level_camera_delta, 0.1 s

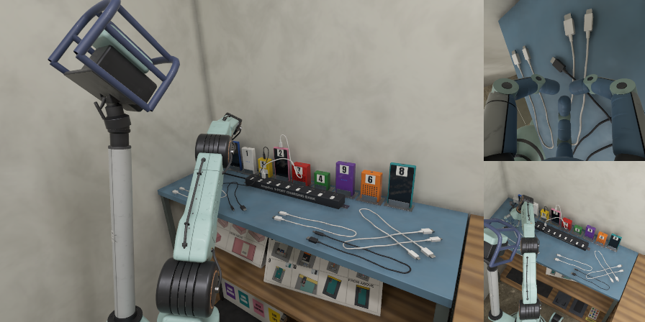R -200 468 1161, -51 86 6, 86 51 -3, 15, tips 0 -16 133, 13 8 132, -14 8 133. Base. Camera 527, -4 34 94, 99 11 0

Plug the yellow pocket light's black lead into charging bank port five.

R491514504496501508501t500501499i501500500m500500499 B500500500
